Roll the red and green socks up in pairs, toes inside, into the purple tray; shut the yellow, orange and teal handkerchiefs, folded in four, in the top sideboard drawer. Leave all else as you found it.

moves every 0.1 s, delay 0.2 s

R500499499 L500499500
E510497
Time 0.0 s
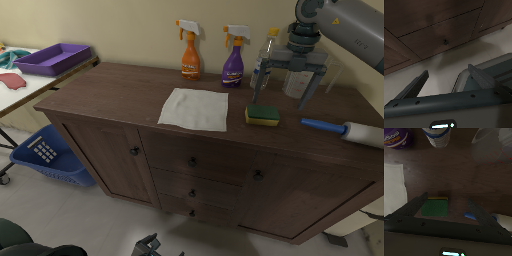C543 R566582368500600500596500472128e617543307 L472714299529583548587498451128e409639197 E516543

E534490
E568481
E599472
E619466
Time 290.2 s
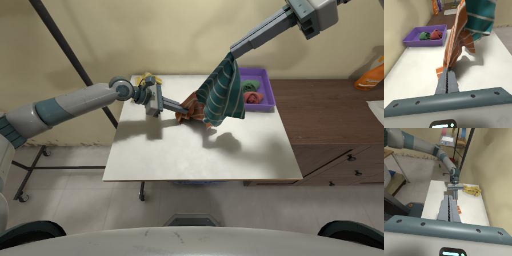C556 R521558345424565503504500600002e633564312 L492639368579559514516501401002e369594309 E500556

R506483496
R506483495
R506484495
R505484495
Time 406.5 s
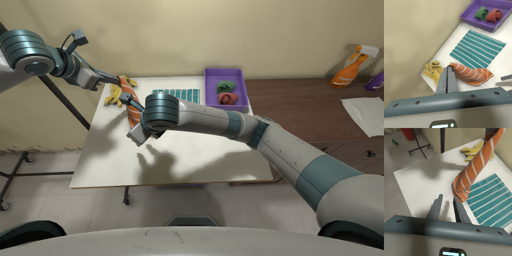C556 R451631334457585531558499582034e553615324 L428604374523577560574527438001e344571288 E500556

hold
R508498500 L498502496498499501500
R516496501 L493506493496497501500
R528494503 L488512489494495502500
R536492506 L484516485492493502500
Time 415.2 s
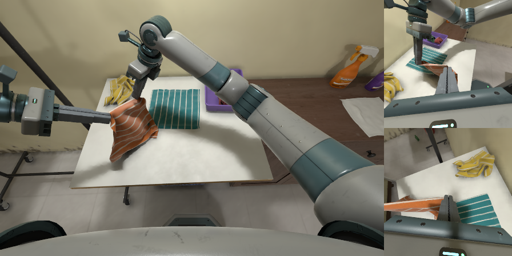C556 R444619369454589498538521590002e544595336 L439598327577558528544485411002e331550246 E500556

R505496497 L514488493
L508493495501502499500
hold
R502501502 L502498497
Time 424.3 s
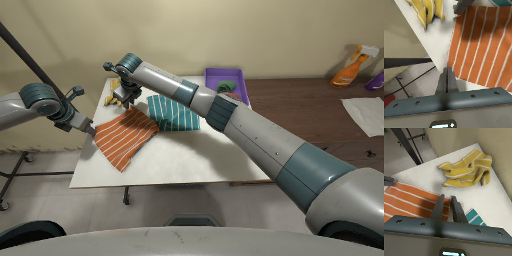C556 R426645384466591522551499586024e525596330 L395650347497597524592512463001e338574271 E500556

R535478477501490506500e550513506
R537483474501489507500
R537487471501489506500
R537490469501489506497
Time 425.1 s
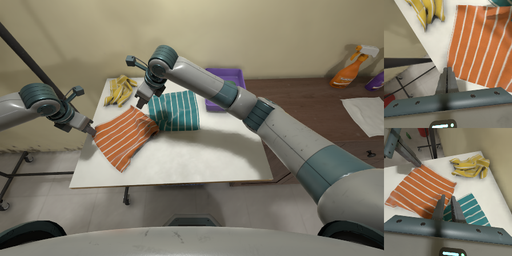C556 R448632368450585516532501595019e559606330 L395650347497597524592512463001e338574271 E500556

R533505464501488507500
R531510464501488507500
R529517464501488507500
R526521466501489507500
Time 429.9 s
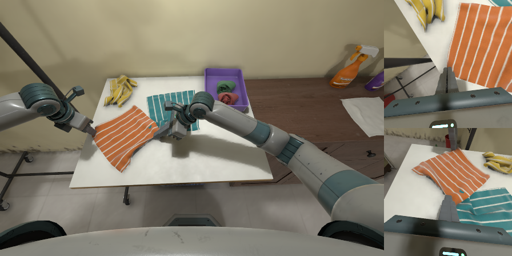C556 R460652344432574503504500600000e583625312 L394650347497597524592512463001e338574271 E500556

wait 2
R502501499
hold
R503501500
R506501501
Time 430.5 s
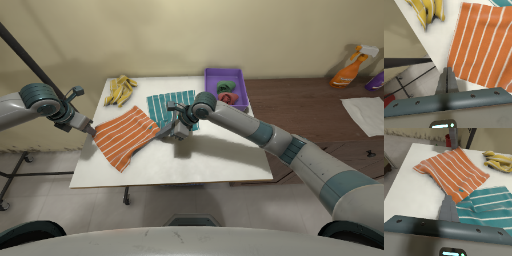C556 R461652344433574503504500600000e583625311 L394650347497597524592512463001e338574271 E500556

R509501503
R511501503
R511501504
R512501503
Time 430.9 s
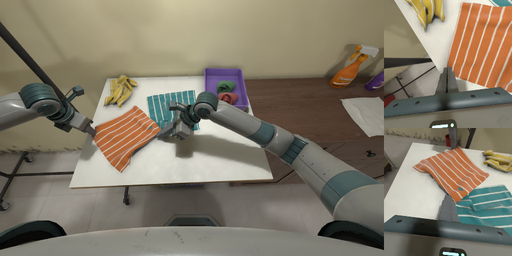C556 R463652345432574503504500600000e585624311 L394650347497597524592512463001e338574271 E500556

R512501504
R512501504
R509501503
R506501501
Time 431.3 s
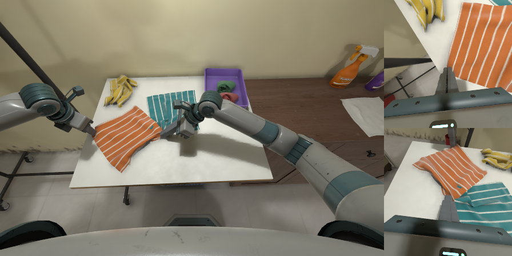C556 R467652346432574503504500600000e588624311 L394650348497597524592512463001e338574271 E500556

hold
hold
hold
R503491499
R505483499500500499514
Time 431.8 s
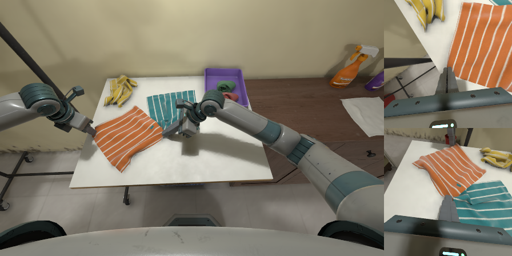C556 R468652347432574503504500600000e589623311 L394650347497597524592512463001e338574271 E500556

R504474499499504496508
R502471496497508493507
R497473489496512490500
R494477483495514488507
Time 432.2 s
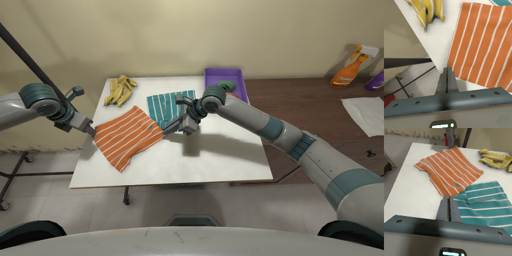C556 R469645346436576504508502600012e588620314 L394650347497597524592512463001e338574271 E500556

R490482477495515487500
R487485473495516486507
R484488469495516486500
R482492467495516486504
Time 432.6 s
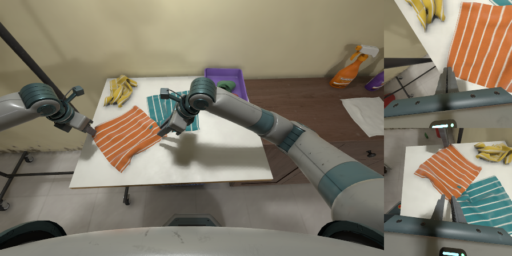C556 R466638339449585510526505596026e576617321 L394650347497597524592512463001e338574271 E500556

R480495467495516487500e445485516
R479498467495516487500e447474520
R475500466494516487500e445465522
R472502466494516487503e440462519
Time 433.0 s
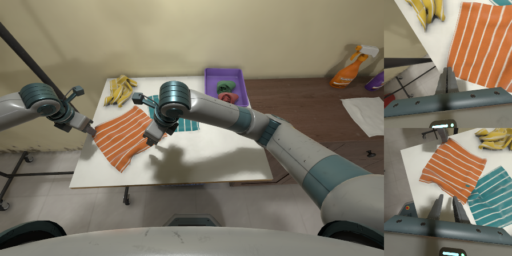C556 R459637328466593513546505589030e557612327 L394650347497597524592512463001e338574271 E500556

R468504465494516487500e437462514
R467505466495514488500e438463508
R471505471496512490500e449466505
R478504478497509493500e461472502
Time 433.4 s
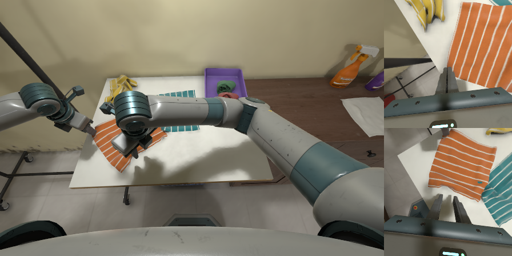C556 R448638316483598511562502578033e536599332 L395650347497597524592512463001e338574271 E500556

R488502487e478483501
R495500494499502499500e489492500
R500500497
hold
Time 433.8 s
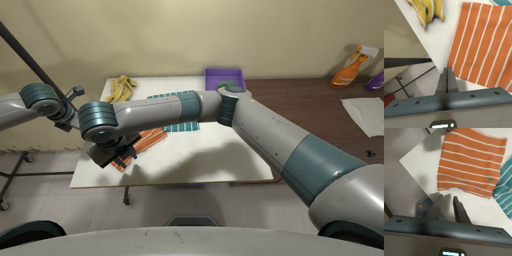C556 R442640311491599510568499573033e526592333 L395650347497597524592512463001e338574271 E500556

hold
R496500499499500499500e495496500
R491502499498501498500e489491500
R484505498497501497500e482484500
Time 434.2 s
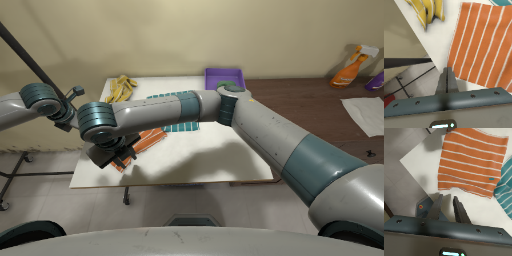C556 R442640311491599509568500573033e526592333 L395650347497597524592512463001e338574271 E500556

R480509498496502496500e478489496
R480514497495502496500e476495492
R483518497494502495500
R490522497495502496500
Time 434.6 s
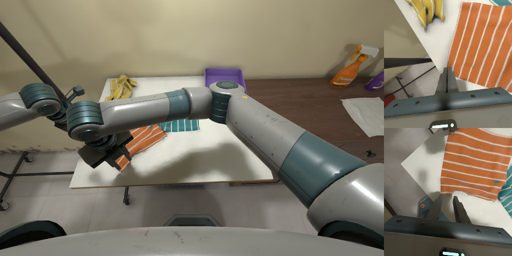C556 R435643310496600504570500572033e519588331 L395650347497597524592512463001e338574271 E500556

R495524498
R500522499
R501517499
R501510499
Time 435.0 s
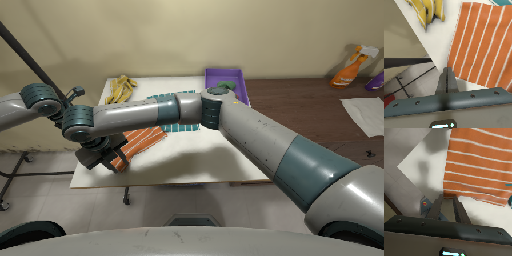C556 R432652310500600500571500570033e515591328 L395650347497597524592512463001e338574271 E500556

hold
hold
hold
hold
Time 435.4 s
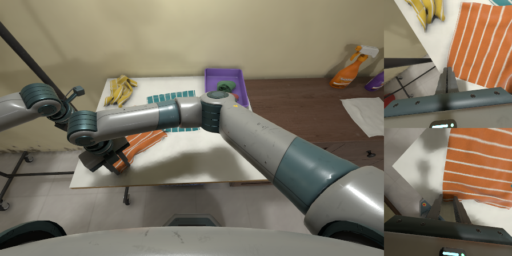C556 R432654310499600500571500570033e516593328 L395650347497597524592512463001e338574271 E500556

hold
R501500499
R501501499
R501502499
R501502499
R501503499
R501503499500500500490
R501502499500500500490
R501501499499500500490
R501501499499500500490
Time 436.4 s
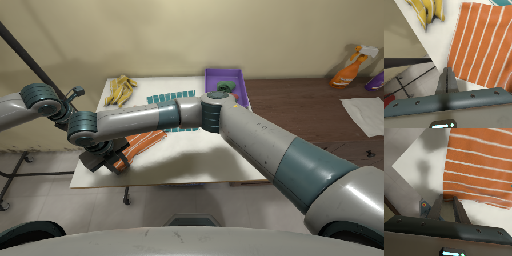C556 R432654310500600500571500570024e515593328 L395650348497597524592512463001e338574272 E500556

R501501499500500500490
hold
hold
R501502499500500500493
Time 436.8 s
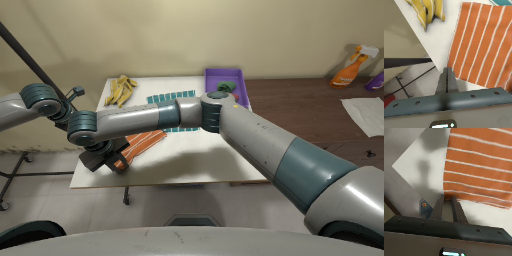C556 R432654310500600500571500570013e515593328 L395650347497597524592512463001e338574271 E500556

R501501499500500500493
R501501499500500500495
hold
hold
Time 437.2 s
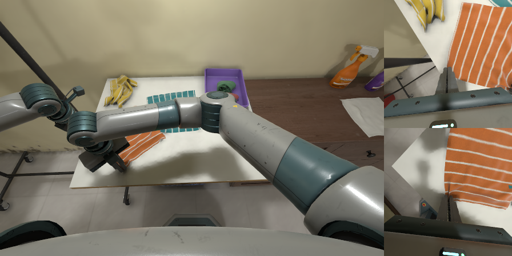C556 R432654310500600500571500570004e515593328 L395650348497597524592512463001e338574271 E500556

R502502499
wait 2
R503498501500500501500 L502497501500497500500
R504493503501500503500 L504494503499493499500
R507486506503500506500 L508491506497487499500
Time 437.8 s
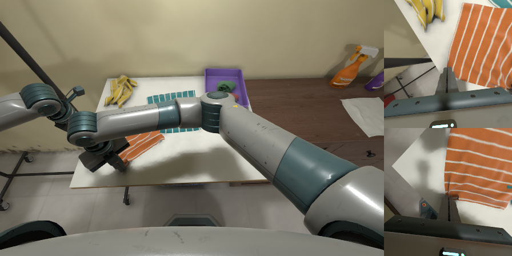C556 R432654310500600500571500570002e516593328 L395650348497597524592512463001e338574272 E500556

R509480507504500508500 L510488508496483499500
R511478509505500508500 L512487509495481499500
R512479510505500508500 L513486510495480499500
R512480512504500507500 L514485512495479498500
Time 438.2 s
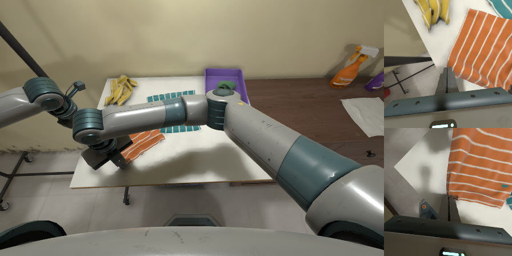C556 R435650312492600504571503570002e522592331 L397647350495598520597510477001e342577278 E500556

R513480513503500506500 L515484513496479498500
R516480515502500504500 L517483514496480499500
R518481515502500503500 L518482515496480499500
R519482516502500503500 L519481516495480499500
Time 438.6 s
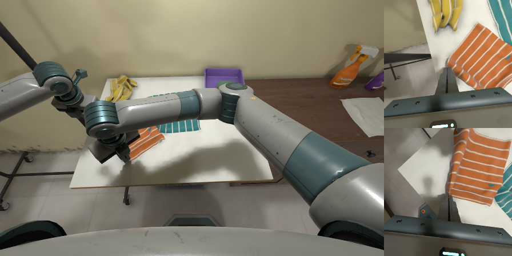C556 R438643317484598509571505571002e531590335 L402642354493599512600507502001e347580288 E500556

R520484517 L519482517495480499500
R520487518501500502500 L520486517495480498500
R520491518501500502500 L520489518496480498500e521497530
R521496519499500504500 L521495518496480499500e520493529
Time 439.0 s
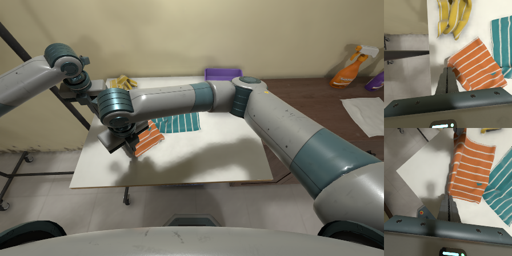C556 R445637323481598511571506571002e539587338 L408636360493600504597506525001e355581299 E500556

R521501519497499505500 L521500519496480499500e521495528
R521506519495499506500 L522506519496480499500
R522511518494499506500 L521510520497480498500
R521513518494499506500 L520513519497481498500
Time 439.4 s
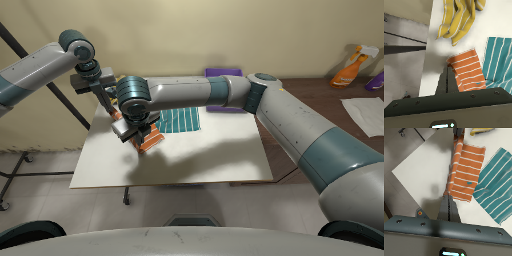C556 R452636330477597509570510571002e551588339 L415635367495600497588506548001e362580309 E500556

R520515517494499506500 L519514518497481498500
R518516516494499505500 L519516516497483499500
R517518515495499505500 L518518515497485499500
R516520514495499504500 L516520514498487499500
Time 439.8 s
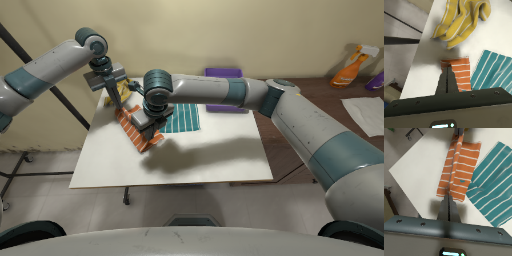C556 R459642337469595500568522570002e563593337 L422641374499600491573507568001e370584315 E500556

R515522513496500504500 L514521513498488499500
R512520510496500503500 L512519510499490499500
R509515507497500503500 L510515507499492500500
R506509503 L506508504500495500500
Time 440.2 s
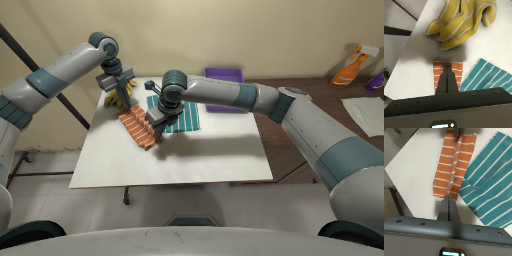C556 R463648341465594495566528570002e571598334 L427647379501599487563509577001e377588319 E500556

L503503501
hold
hold
hold
